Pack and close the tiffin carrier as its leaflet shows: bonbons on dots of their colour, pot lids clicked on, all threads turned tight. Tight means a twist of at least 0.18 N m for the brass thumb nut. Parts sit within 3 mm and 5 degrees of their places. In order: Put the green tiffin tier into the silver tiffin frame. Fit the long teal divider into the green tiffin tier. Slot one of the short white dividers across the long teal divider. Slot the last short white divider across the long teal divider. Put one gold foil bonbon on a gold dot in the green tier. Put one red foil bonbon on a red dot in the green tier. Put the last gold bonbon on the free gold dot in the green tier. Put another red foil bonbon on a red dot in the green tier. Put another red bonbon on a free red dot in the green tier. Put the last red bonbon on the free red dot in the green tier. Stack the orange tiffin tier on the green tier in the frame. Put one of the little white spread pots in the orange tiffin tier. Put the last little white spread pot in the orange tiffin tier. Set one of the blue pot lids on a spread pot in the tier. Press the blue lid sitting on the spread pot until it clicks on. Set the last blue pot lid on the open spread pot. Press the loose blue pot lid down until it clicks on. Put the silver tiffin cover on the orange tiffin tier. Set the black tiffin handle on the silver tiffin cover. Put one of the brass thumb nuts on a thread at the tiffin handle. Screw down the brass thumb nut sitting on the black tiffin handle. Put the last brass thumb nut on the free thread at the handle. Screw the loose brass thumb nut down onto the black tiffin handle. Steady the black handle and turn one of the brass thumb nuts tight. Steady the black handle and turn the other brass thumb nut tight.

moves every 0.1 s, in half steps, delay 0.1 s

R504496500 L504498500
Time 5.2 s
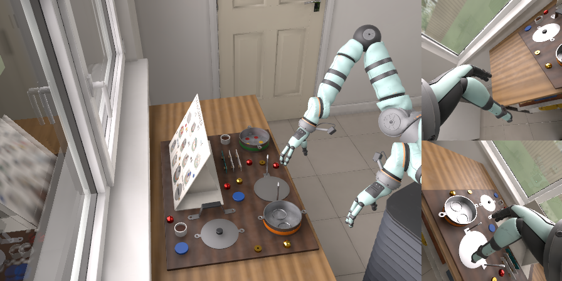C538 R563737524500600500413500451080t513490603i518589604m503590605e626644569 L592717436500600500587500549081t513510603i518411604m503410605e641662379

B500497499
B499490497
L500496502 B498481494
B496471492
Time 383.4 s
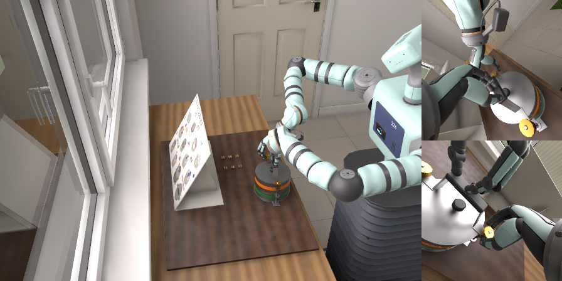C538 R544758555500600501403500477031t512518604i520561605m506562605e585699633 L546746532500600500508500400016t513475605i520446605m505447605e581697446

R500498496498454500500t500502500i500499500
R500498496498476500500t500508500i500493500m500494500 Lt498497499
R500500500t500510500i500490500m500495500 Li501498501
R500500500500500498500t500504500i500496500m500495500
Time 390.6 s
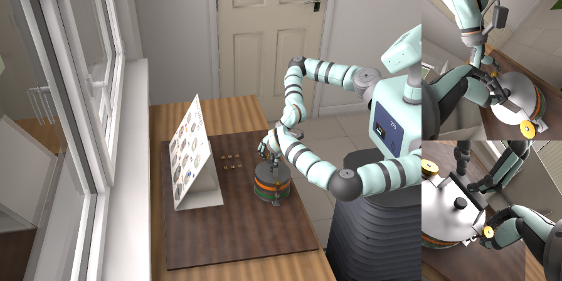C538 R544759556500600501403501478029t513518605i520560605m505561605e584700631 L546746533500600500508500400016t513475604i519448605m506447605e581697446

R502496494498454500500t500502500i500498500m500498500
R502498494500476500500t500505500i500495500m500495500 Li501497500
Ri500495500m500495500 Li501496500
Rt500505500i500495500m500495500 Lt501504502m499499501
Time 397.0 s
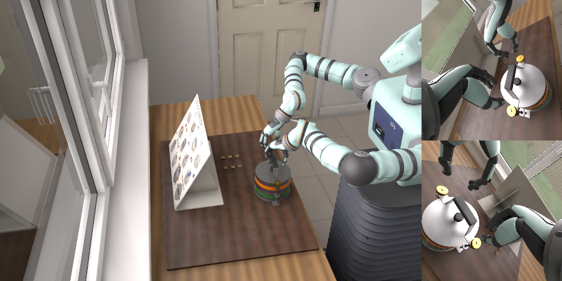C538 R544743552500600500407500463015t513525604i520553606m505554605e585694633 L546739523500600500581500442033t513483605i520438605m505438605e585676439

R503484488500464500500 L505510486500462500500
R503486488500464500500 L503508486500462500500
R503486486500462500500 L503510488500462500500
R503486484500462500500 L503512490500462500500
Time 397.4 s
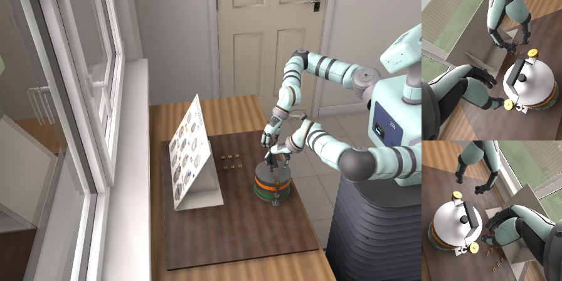C538 R544741550500600500421500439016t513525604i520553606m505554605e587693634 L547741520500600500595500468033t513483605i520438605m505438605e584674442

R505488484500462500500 L503512490500462500500
R505490484500462500500 L503512490500462500500
R503492482500462500500 L503512490500462500500
R503494482500464500500 L503512492500462500500
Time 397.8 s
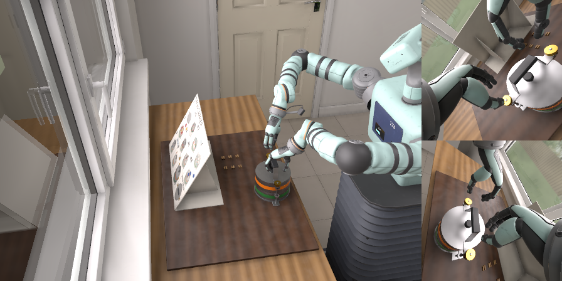C538 R545738547500600500442500419016t513525604i520553606m505554605e586693634 L547745518500600500600500496033t513483605i520438605m505438605e583673448

R505496482500464500500 L503514492500462500500
R505500482500462500500 L504514494500462500500
R503504482500462500500 L502512494500462500500
R503506484500464500500 L504514494500464500500
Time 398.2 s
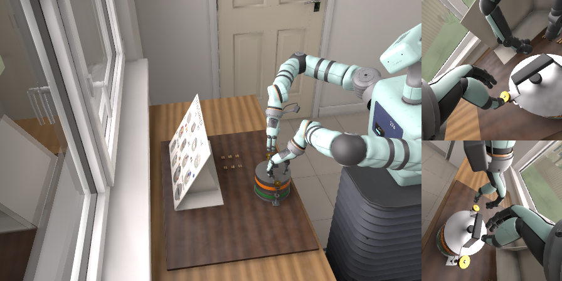C538 R545738543500600500467500406016t513525604i520553606m505554605e583696631 L547748516500600500597500525033t513483605i520438605m505438605e582672455

R503506486500464500500 L504518494498468500500
R503510488500462500500 L502520496498476500500
R503514490500466500500 L502514498500486500500
R503516490500474500500
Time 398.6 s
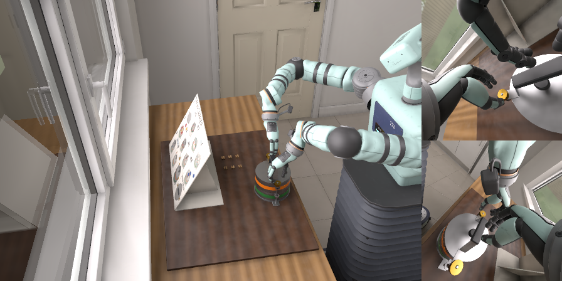C538 R545740540500600500495500400016t513525604i520553606m505554605e580700626 L547753515500600500588500547033t513483605i520438605m505438605e581672463

R504510494500484502500
L504496498
hold
hold
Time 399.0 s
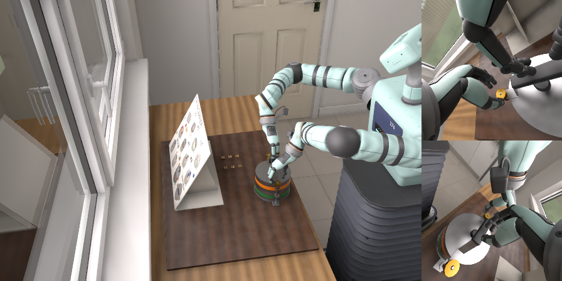C538 R545743539500600500508500400016t513525604i520553606m505554605e578703624 L547753515500600500587500549033t513483605i520438605m505438605e581672463

hold
L502498498
hold
L502500498
hold
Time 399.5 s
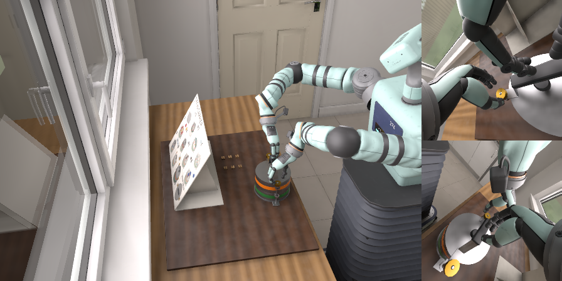C538 R545743539499600500508500400016t513525604i520553606m505554605e578703624 L547754515500600500587500549033t513483605i520438605m505438605e581673463

L504498498
hold
hold
R504504498500502500500 L502504496500502500500
R506510498 L504510494t500499500
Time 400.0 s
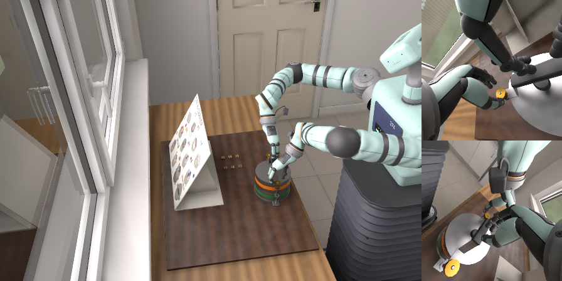C538 R545743539499600500508500400016t513525604i520553606m505554605e578702624 L547754515500600500587500549033t513483605i520438605m505438605e581673463

R506512498500502500500 L504512494500502500500t501493499i500503500m500502500
R504512500 L504512496t500499500i500501500m500501500
R504510500 L504512496
R502510500 L504510498t500498500i500502500m500502500
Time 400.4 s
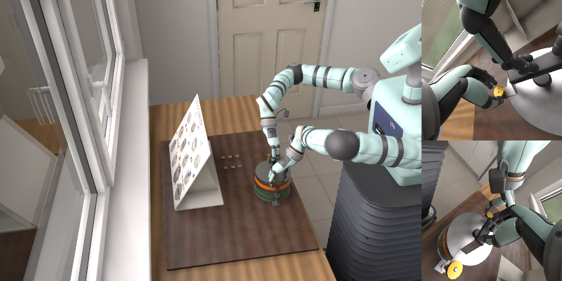C538 R546746539499600499506499400015t513525604i519553606m505554605e579704625 L547757514500600500588500548028t513480604i520440605m505439605e581675463

R502516500i501501500 L502506500t500495500i500505500m500505500
R502520500
Ri501501500 L498498498500502500500t500495500i500505500m500505500
Lt500496500i499500500m500505500
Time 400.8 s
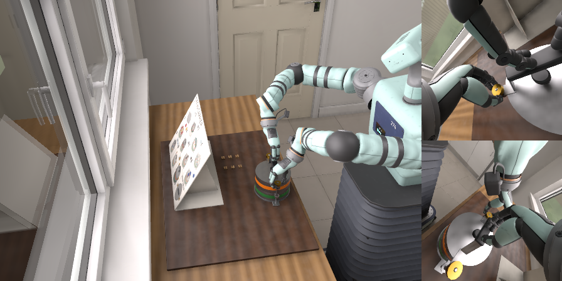C538 R546746539499600500506500400016t513525604i520553605m505554605e579704624 L548759514500600500588500547021t513477605i520443606m505444605e580676463

L500498498500502500500t500501500i500499500m500505500
L500498500500506500500t501489496i499506498m500504498
Rt500500501i501502500 L500498498500518500500t502478492i499513497m500507496
L500498498502530500500t502477491i499513496m499507495
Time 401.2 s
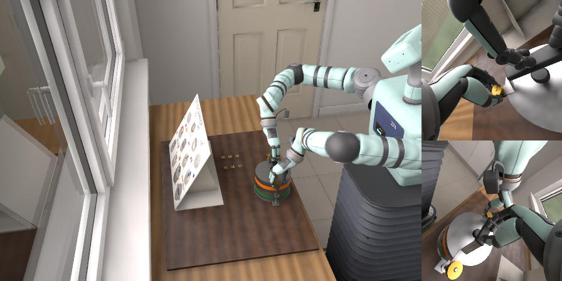C538 R546746539499600500506500400016t513525604i520553605m505554605e579704624 L548759514500600499591500541017t513475604i520444605m505448604e580677461

L498496498502536500500t501480493i499512497m499506497
L498496498500538500500t501477491i498514496m500508497
L496498500500538500500t500474489i498516495
Ri500500501 L496498500500538500500t500471487i497518494m500508497
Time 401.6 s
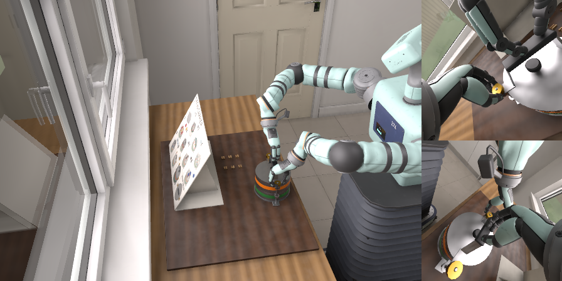C538 R546746539499600500506501400016t512525604i521554605m505554605e579704624 L547759514500600500599500515016t516475604i520444606m505450603e581679453

Rt501500501 L498498500500538500500e506504467
L498498502500538500500t499471487
Ri499500500 L498498502502538500500t498471487
L498498502502538500500
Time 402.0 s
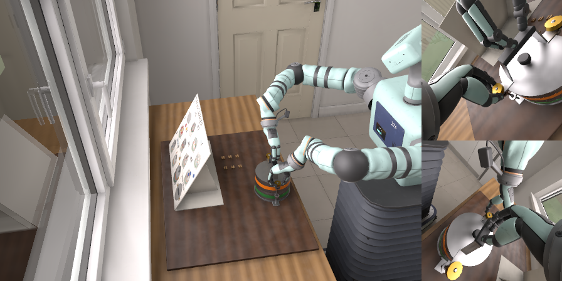C538 R546746539499600500506500400017t512524605i521554606m505554605e579704624 L547759514500600499600500490013t513473604i518444606m505452603e581680447

Rt501501500i499501500 L498496504500538500500t504473488i499521492m500506497
L498498506500536498500i499522492m500503499
Rt501502499i501500500 L503498510502522498500t508480491i499518494m500504499
Lt508487495i498515496m500504499
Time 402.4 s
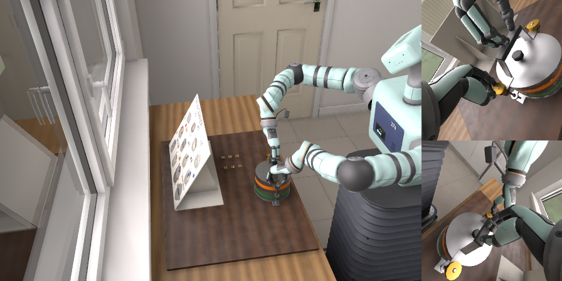C538 R545746538499600501506501400018t514524605i520554605m505554605e578704624 L546758513499600500593501464000t509458599i520448605m505453603e583682440

Lt505497499i499510497m500504498
Rt499503499 L511498509500502498500t505502501i500507498m500502499
Lt505505502i500506498m500501500
Rt499504500i499500500 Lt504506503i500504498m500500501
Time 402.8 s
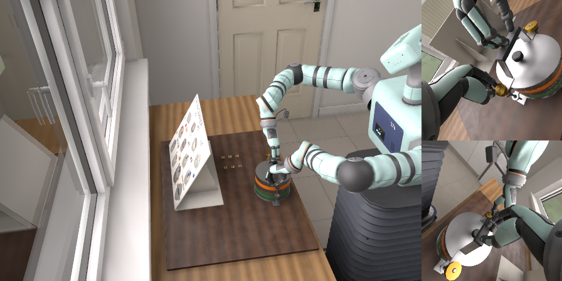C538 R545746538499600500506500400018t514523604i520554605m505554605e579704624 L546758513499600500593501464000t509459599i520448606m505452603e583681440

Rt499508498i499497499m500497499 Lt504507504i500504499m500499501
Rt500516495i499493498m500493497 Lt504510504i500501499m500497500
Rt502524491i498488496m499489495 Lt505518505i500495500m500492501
Lt505522505i500492500m500489501
Rt499490504i501505503m500506503 Lt506523504i500491500m500490501
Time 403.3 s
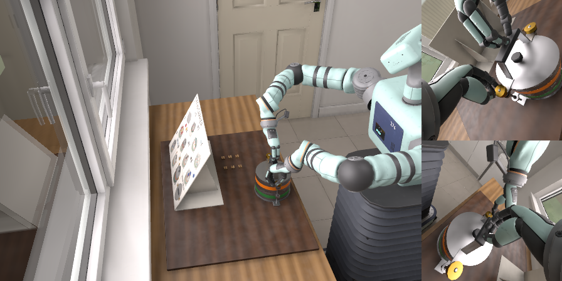C538 R546747538500600500506500400000t514539599i519547602m505546602e579705624 L546758514499600500593501463004t507462600i520445605m505446605e583681440

Ri502509504 Lt508525504i500494500
Ri502511504 Lt509523502
Rt499488503i502512503m501506502 L500502502t504510501
Rt499487503i502512503m501506502 L500500500500496500500t500498500i500501500m500501500
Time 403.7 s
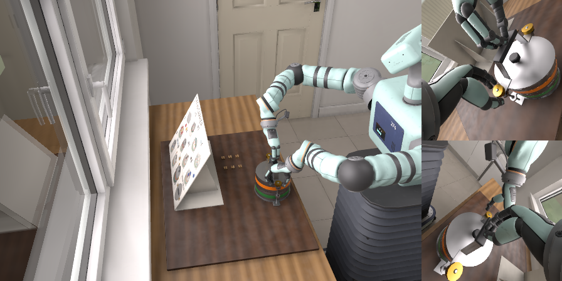C538 R546746538499600499506499400002t513534602i519548604m505550604e579705624 L547758514500600500593500463035t514486605i520438605m505439606e583681440

Rt499486503i502513503 L500498502500484500500t498493500
Rt499485503m500506502 L502498506500468500500t498493500
Rt499485503i502513503m500505502 L502498504500446500500
Rt499485503i502513503 L500498502500430500500e487484565
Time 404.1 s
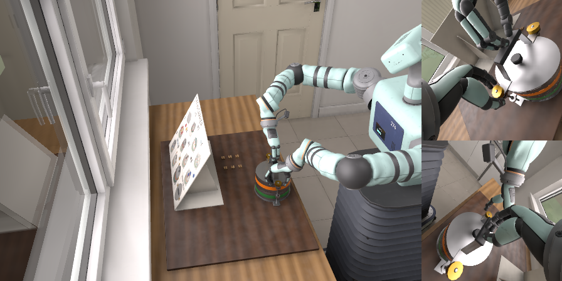C538 R546746539499600499506499400009t513530603i520551604m506553604e579705624 L547758515500600500597500475032t514484605i520439605m505439606e582681443

Rt499486503m500504502 L500500500500424500500
Rt499486502 L500498500500426500500
L502498498500438500500
Rm500502501 L502498494498456500500t500497500i500503500m500503500
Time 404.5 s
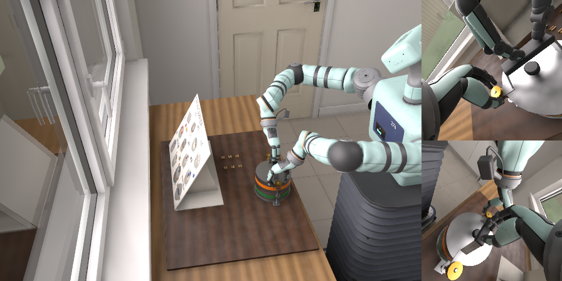C538 R546746539499600499506499400018t512524605i520555606m505555606e579704624 L547758515500600500596500529030t513482605i520439605m505439606e580678457

Rt500490501m500501501 L502498494498478500500t500495500i500505500m500505500
Li500505500m500506500
Ri502508502 Lt499499500i500505500m500506500
Rt500493502m500500501 L500500498500502500500i500505500m500505500
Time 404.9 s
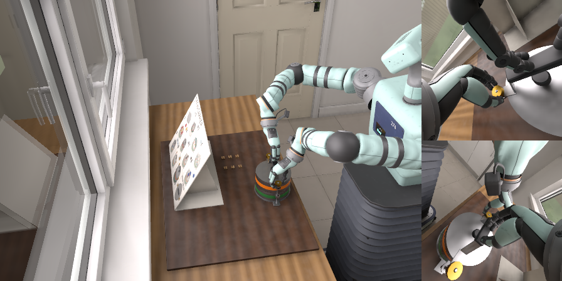C538 R546746539499600499506499400021t512522605i520555606m505555606e579704624 L548758514500600500588500548023t513480605i520444605m505445606e580676463

Ri501507502 L498500500500504500500t500495499i500501500m500501499
Rt500495501i501507501 L500498500500506500500t501486496i499504498m500504497
Rt500495501 L500498498500518500500t502478493i499508497m500507496
Rt500496500m500499499 L498498498500532500500t502477492i499510496m500509496
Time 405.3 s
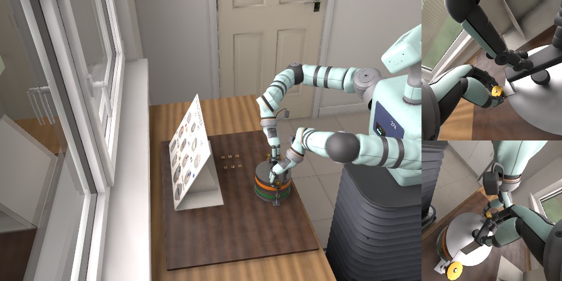C538 R546746539499600499506499400021t512522605i520555607m505555606e579704624 L548758515500600500589500545019t513478605i520446605m505448605e580677462

Rt501497500i501505500 L496498498500536500500t502477491i499511496
L496498498502536500500t502474490i498513496m499509496
Rt501499501 L496498498502538500500t501471488i498514495m499509496
Ri500503501 L496498500500538500500
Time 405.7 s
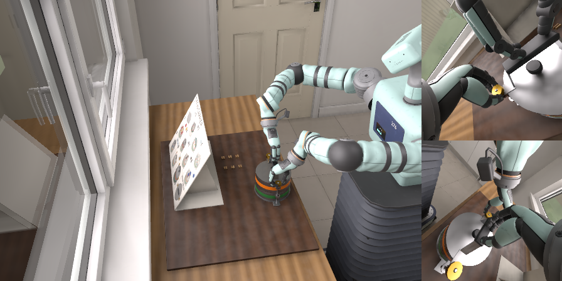C538 R546746539499600500506500400021t512521605i521556606m505554605e579704624 L548759514500600500598500522016t515477604i520446605m505450604e580679455

Rt501500501 L496498500500538500500
Ri500501501 L496498500500536500500t498471488
Rt501501500i500501500 L496496500500524500500
Ri500501500
